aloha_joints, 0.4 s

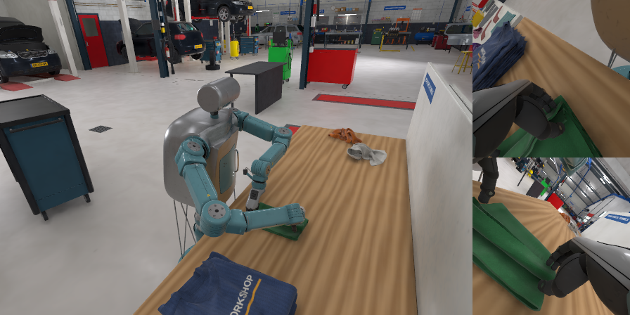R joints 69 48 -73 89 112 -51 -61, 510 -151 845, 3 21 -98, 13 97 21, 33, tips 15 23 124, 21 71 125, 4 71 125. L joints 88 -6 -98 96 76 -68 6, 316 -123 846, 5 34 -94, 12 93 34, 33, tips 15 -23 124, 21 -71 125, 4 -71 125. Torso joints 263. Base. Camera 584 -1058 1623, -31 84 -45, 94 34 -3
[1.533, -0.099, -1.708, 1.677, 1.320, -1.185, 0.103, 0.35, 0.015, -0.023, 0.124, 0.021, -0.071, 0.125, 0.004, -0.071, 0.125, 1.207, 0.844, -1.281, 1.556, 1.953, -0.888, -1.058, 0.35, 0.015, 0.023, 0.124, 0.021, 0.071, 0.125, 0.004, 0.071, 0.125, 0.263, 0.000, 0.000, 0.000]

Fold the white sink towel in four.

[1.530, -0.093, -1.706, 1.683, 1.318, -1.179, 0.102, 0.35, 0.015, -0.022, 0.124, 0.021, -0.071, 0.125, 0.004, -0.071, 0.125, 1.219, 0.840, -1.289, 1.561, 1.940, -0.896, -1.038, 0.34, 0.015, 0.023, 0.124, 0.021, 0.071, 0.125, 0.004, 0.071, 0.125, 0.263, 0.000, 0.000, 0.000]
